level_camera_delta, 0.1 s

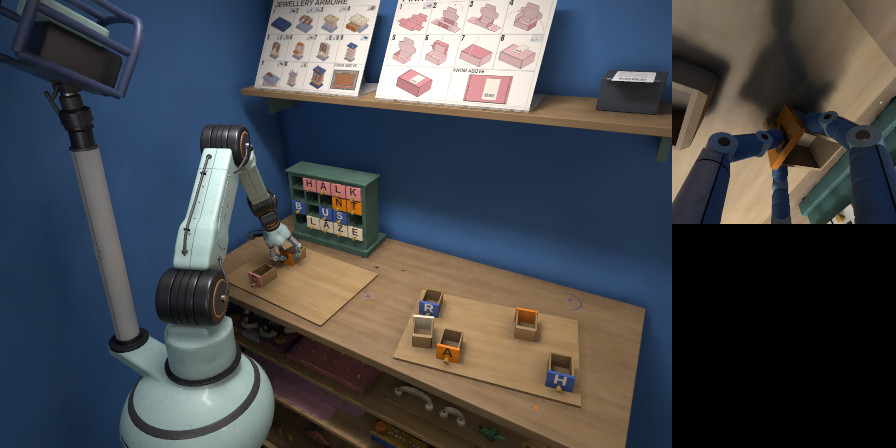R -226 826 1342, 18 95 25, 57 -31 76, 35, tips 0 -10 142, 31 12 146, -31 12 146. Base. Camera 871, -3 47 88, 100 6 0

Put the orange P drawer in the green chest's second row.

R499481501500500500485t500504497i479494493m520494493 B500500500
